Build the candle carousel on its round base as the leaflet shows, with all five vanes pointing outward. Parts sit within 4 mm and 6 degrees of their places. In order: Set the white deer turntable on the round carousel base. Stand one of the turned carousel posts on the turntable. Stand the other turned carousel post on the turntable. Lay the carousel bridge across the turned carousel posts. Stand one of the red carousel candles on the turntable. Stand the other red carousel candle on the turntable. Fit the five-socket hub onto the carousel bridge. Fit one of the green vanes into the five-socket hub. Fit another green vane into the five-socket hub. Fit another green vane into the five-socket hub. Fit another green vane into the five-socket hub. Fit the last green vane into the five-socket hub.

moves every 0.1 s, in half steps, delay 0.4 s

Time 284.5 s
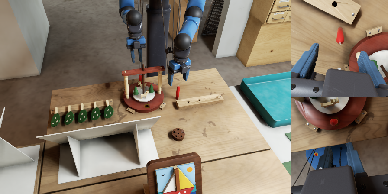C544 R488685499504598479402500479029e470653585 L541695467500600500411500454080e565640543

L504526494
L502514498
hold
hold
L500500500500500500460
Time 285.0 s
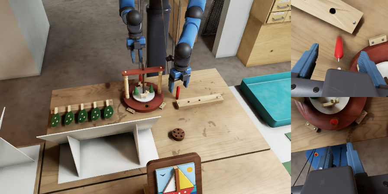C544 R488685499504598479402500479029e470653585 L542703464500600501411500454080e565638541

L500500500500500500460
L500498500500500500460
hold
L500500500500500500460
L500500500500500500460
L500500500500500500460
hold
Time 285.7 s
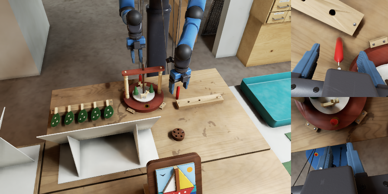C544 R488685499504598479402500479029e470653585 L542704464500600500411500454068e565638540

hold
hold
hold
hold
L500472502498498500500
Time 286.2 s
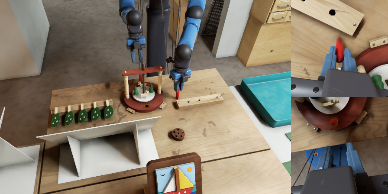C544 R488685499504598479402500479029e470653585 L542704464500600500411500454016e565638540

L500442504498496500500
L502422512500486500500
L504416518502476500500
L504430518502476500500
L502454514502480500500
L500478508
